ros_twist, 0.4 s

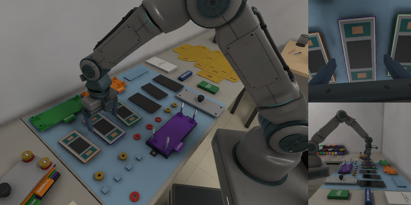R 593 -105 50, 0 0 -100, -56 -83 0, 98. Base. Camera 412 360 543, 0 -77 -63, -99 -7 9

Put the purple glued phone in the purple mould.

twist: {linear: {x: 0.002, y: -0.003, z: -0.051}, angular: {x: 0.00, y: 0.00, z: 0.01}}
gripper: {position: 0.094}
cmd_vel: {linear: {x: 0.000, y: 0.000}, angular: {z: 0.000}}
